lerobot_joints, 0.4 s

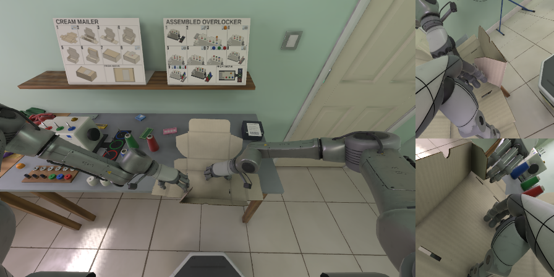R joints 60 48 -90 98 -106 22 153, 501 -52 776, 21 2 -98, 7 100 4, 85, tips 11 1 133, 23 105 134, 6 100 135, -11 95 132. L joints 76 61 -127 115 4 5 49, 438 154 799, 0 -6 -100, 2 100 -6, 87, tips 10 0 134, 27 -103 135, 6 -103 135, -11 -103 131. Torso joints 747. Base. Head 0 46. Camera 133 0 1447, 69 0 -72, 0 -100 0
{"right_j1.pos": 59.8, "right_j2.pos": 48.0, "right_j3.pos": -89.6, "right_j4.pos": 98.0, "right_j5.pos": -105.5, "right_j6.pos": 22.4, "right_j7.pos": 153.4, "right_grip.pos": 82, "right_thumb_x.pos": 10.5, "right_thumb_y.pos": 1.2, "right_thumb_z.pos": 133.5, "right_index_x.pos": 23.1, "right_index_y.pos": 104.8, "right_index_z.pos": 134.4, "right_middle_x.pos": 6.2, "right_middle_y.pos": 99.7, "right_middle_z.pos": 135.4, "right_ring_x.pos": -11.3, "right_ring_y.pos": 95.4, "right_ring_z.pos": 131.5, "left_j1.pos": 75.8, "left_j2.pos": 61.0, "left_j3.pos": -127.3, "left_j4.pos": 115.2, "left_j5.pos": 3.6, "left_j6.pos": 4.7, "left_j7.pos": 48.7, "left_grip.pos": 84, "left_thumb_x.pos": 10.3, "left_thumb_y.pos": 0.2, "left_thumb_z.pos": 133.7, "left_index_x.pos": 26.5, "left_index_y.pos": -103.4, "left_index_z.pos": 135.2, "left_middle_x.pos": 6.3, "left_middle_y.pos": -102.6, "left_middle_z.pos": 135.4, "left_ring_x.pos": -11.1, "left_ring_y.pos": -103.0, "left_ring_z.pos": 131.4, "t1.pos": 747.0, "forward.pos": 0.0, "left.pos": 0.0, "turn_left.pos": 0.0, "pan.pos": 0.1, "tilt.pos": 45.9}

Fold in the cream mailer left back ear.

{"right_j1.pos": 60.1, "right_j2.pos": 47.1, "right_j3.pos": -89.8, "right_j4.pos": 97.3, "right_j5.pos": -107.7, "right_j6.pos": 24.6, "right_j7.pos": 155.3, "right_grip.pos": 79, "right_thumb_x.pos": 10.5, "right_thumb_y.pos": 2.1, "right_thumb_z.pos": 133.6, "right_index_x.pos": 24.6, "right_index_y.pos": 100.2, "right_index_z.pos": 135.5, "right_middle_x.pos": 6.2, "right_middle_y.pos": 99.4, "right_middle_z.pos": 135.4, "right_ring_x.pos": -11.4, "right_ring_y.pos": 95.2, "right_ring_z.pos": 131.5, "left_j1.pos": 77.9, "left_j2.pos": 64.7, "left_j3.pos": -130.2, "left_j4.pos": 100.9, "left_j5.pos": 2.0, "left_j6.pos": 22.8, "left_j7.pos": 48.9, "left_grip.pos": 84, "left_thumb_x.pos": 10.5, "left_thumb_y.pos": -0.5, "left_thumb_z.pos": 133.9, "left_index_x.pos": 25.5, "left_index_y.pos": -102.4, "left_index_z.pos": 135.2, "left_middle_x.pos": 6.3, "left_middle_y.pos": -102.0, "left_middle_z.pos": 135.4, "left_ring_x.pos": -11.4, "left_ring_y.pos": -102.9, "left_ring_z.pos": 131.3, "t1.pos": 744.3, "forward.pos": 0.0, "left.pos": 0.0, "turn_left.pos": 0.0, "pan.pos": 0.1, "tilt.pos": 45.9}
